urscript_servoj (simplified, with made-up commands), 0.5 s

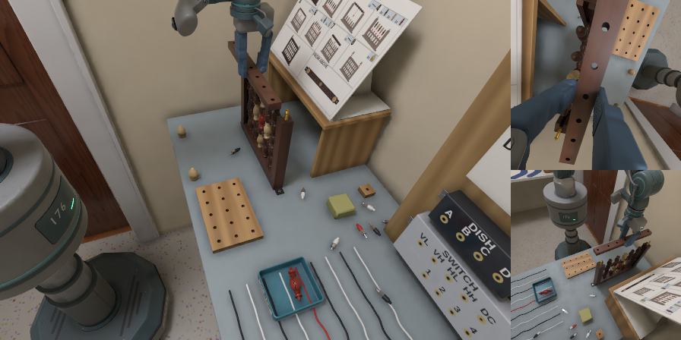R joints -24 38 77 -1 65 -82, 616 255 315, 0 -1 -100, -96 -28 0, 31. Torso joints 269. Camera 591 -421 690, 6 67 -74, 100 -6 4
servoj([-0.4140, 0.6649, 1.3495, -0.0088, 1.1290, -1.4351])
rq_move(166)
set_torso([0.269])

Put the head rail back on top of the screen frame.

servoj([-0.4046, 0.7751, 1.1785, -0.0027, 1.1902, -1.4568])
rq_move(255)
